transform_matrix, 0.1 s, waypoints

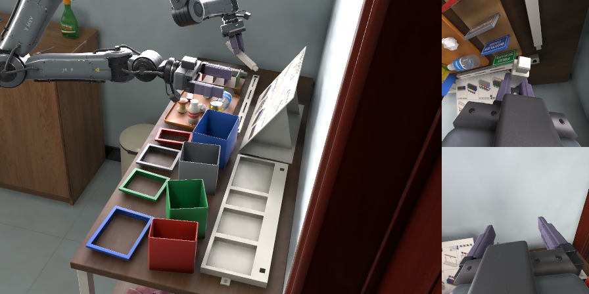R 438 -246 1195, 100 0 -4, 0 -100 0, 94. L 354 551 922, 42 -26 -87, 55 84 1, 21. Base. Camera 629 -1334 1797, -13 80 -59, 97 22 9
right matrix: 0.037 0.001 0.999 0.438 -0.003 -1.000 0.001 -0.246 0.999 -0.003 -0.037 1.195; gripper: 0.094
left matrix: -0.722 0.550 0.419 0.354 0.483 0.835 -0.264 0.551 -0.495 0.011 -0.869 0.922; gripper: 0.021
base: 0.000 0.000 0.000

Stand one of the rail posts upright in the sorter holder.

right matrix: 0.038 0.002 0.999 0.438 -0.003 -1.000 0.002 -0.246 0.999 -0.003 -0.038 1.194
left matrix: -0.596 0.765 0.243 0.411 0.714 0.644 -0.276 0.486 -0.368 0.009 -0.930 0.949; gripper: 0.000
base: 0.000 0.000 -0.001
